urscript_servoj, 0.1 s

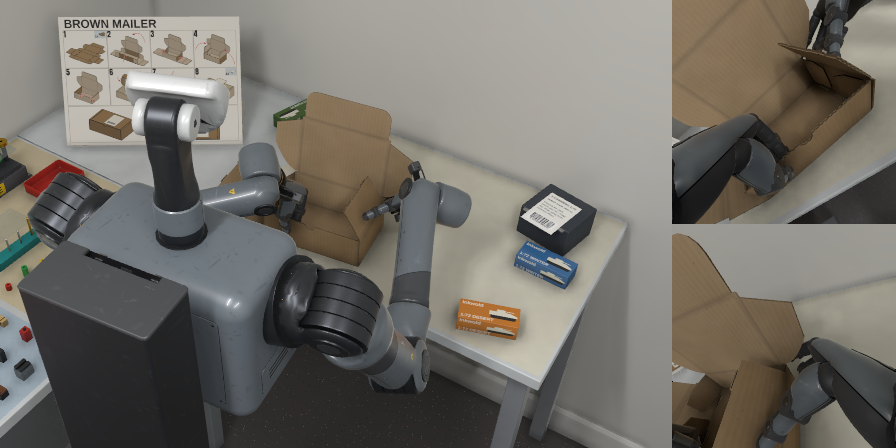R joints 24 12 -10 90 47 -69 50, 638 -62 879, -14 83 -54, 93 -6 -35, 71, tips 16 -13 121, 29 105 123, 6 44 75, -13 40 67. L joints 26 36 -45 114 21 -84 53, 532 97 849, -14 1 -99, -99 8 14, 0, tips 17 -38 122, 24 -52 124, 6 -51 124, -13 -49 120. Torso joints 649. Base. Camera -616 -522 2035, 68 30 -67, 43 -90 2
servoj([0.4160, 0.2131, -0.1710, 1.5708, 0.8201, -1.2069, 0.8702]) # right
rq_move(66) # right
set_thumb([0.016, -0.013, 0.121]) # right
set_index([0.029, 0.105, 0.123]) # right
set_middle([0.006, 0.044, 0.075]) # right
set_ring([-0.013, 0.040, 0.067]) # right
servoj([0.4470, 0.6281, -0.7791, 1.9894, 0.3739, -1.4718, 0.9244]) # left
rq_move(255) # left
set_thumb([0.017, -0.038, 0.122]) # left
set_index([0.024, -0.052, 0.124]) # left
set_middle([0.006, -0.051, 0.124]) # left
set_ring([-0.013, -0.049, 0.120]) # left
set_torso([0.649])
set_base([0.000, 0.000, 0.0000])

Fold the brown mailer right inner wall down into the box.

servoj([0.3781, 0.2250, -0.2322, 1.6153, 0.7837, -1.1522, 0.9361]) # right
rq_move(58) # right
set_thumb([0.017, -0.017, 0.119]) # right
set_index([0.029, 0.105, 0.124]) # right
set_middle([0.006, 0.043, 0.075]) # right
set_ring([-0.013, 0.040, 0.066]) # right
servoj([0.4437, 0.6279, -0.7852, 1.9769, 0.3720, -1.4604, 0.9212]) # left
set_thumb([0.021, -0.062, 0.111]) # left
set_index([0.023, -0.037, 0.117]) # left
set_middle([0.006, -0.046, 0.121]) # left
set_ring([-0.013, -0.045, 0.119]) # left
set_torso([0.648])
